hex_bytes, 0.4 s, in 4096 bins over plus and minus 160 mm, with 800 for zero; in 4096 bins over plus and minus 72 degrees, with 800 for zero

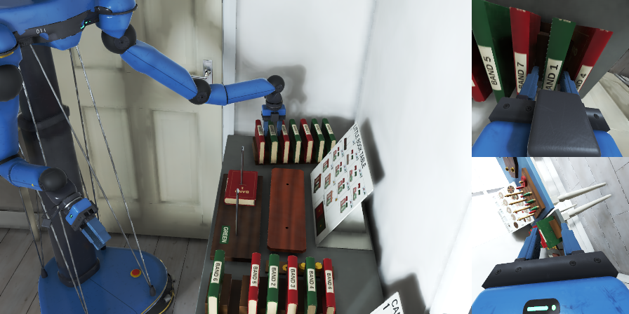R -361 990 1014, 65 58 -49, -46 82 34, 42. L 172 1096 1786, 0 100 1, -100 0 -7, 45. Base. Camera 1209, 1 57 82, 100 -2 0

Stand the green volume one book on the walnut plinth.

8008008008008008008D18017FC80E800800800F15800800800
